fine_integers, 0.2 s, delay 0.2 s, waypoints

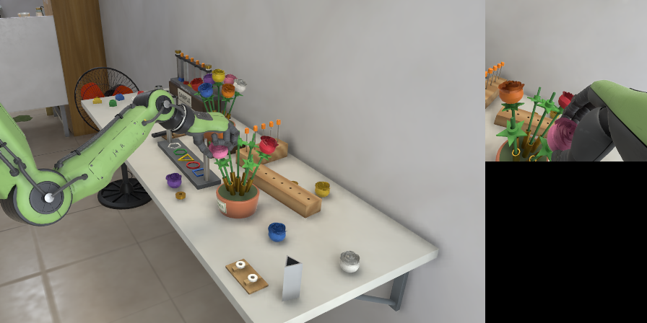R 588 -308 1054, 37 2 -93, 83 -45 33, 35, tips 15 22 124, 24 72 125, 6 72 125, -10 43 56. Base. Camera -120 -930 1492, 71 55 -45, 62 -79 2
58767,-30783,105442,24834,15280,4988,3475,1501,2238,12379,2370,7229,12499,645,7198,12482,-995,4268,5572,0,0,0

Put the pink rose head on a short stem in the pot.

59486,-30726,103642,24891,15304,4920,1989,1796,4718,11662,2182,5714,12128,532,5793,12004,-992,4230,5591,1,0,-4
